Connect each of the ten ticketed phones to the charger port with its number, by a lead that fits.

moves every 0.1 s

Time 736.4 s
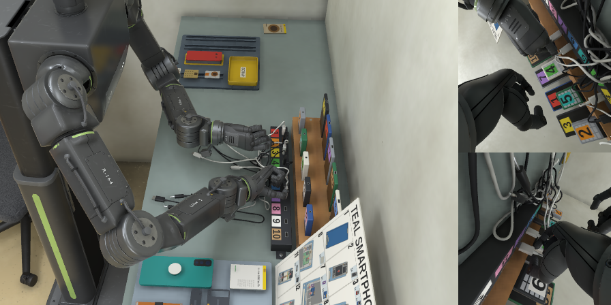C544 R541759483594534493507500600006t511528590i515554591m506537553r491536547l482535543e456712410 L527739512585514551447518583013t514478590i514443591m505464562r492466556l482467550e452738579

Rt504504499i501496499r500498508
R499498500500498500500t503499501i500499501
Rm500500502
R499499501m500501501r500500501l500500501
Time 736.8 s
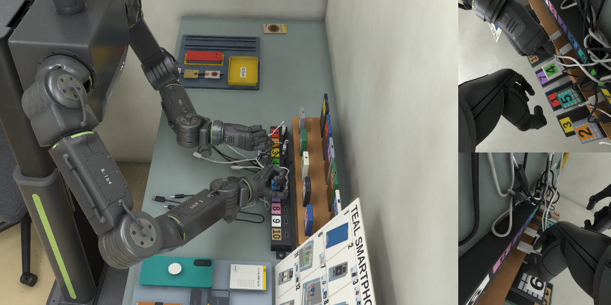C544 R541758482594534496504499600004t515528590i515553592m505536562r491534555l482533549e455711409 L527739512585514551447518583013t514478590i514443591m505464562r492466556l482467550e452738579

hold
R500499502
R500499503
R500499504t500505500i501494500
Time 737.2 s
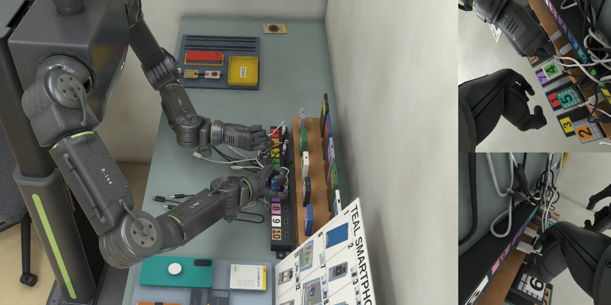C544 R541758483594534496504499600006t515526591i515553592m505537562r491534555l482533550e456711409 L527739512585514551447518583013t514478590i514443591m505464562r492466556l482467550e452738579

hold
Rt500505500i501494500
Rt500503500i501494499
Rt500497500i501494499
